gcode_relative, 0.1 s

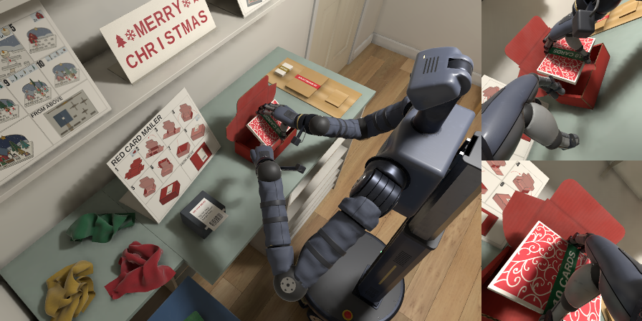R 540 16 1000, 53 -1 -85, 85 -1 53, 96, tips 15 -23 117, 21 116 118, 4 115 120, -12 115 117, -28 107 101. L 438 193 1013, 18 -20 -96, -64 72 -26, 72, tips 15 -4 125, 24 -91 125, 7 -91 125, -10 -40 66, -21 -39 60. Base. Camera 41 852 2033, 37 -48 -79, -79 -61 0

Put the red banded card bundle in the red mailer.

T2 G91 G1 X0.0 Y0.0 Z0.0 A0.0 B0.0 C0.0 S72.7
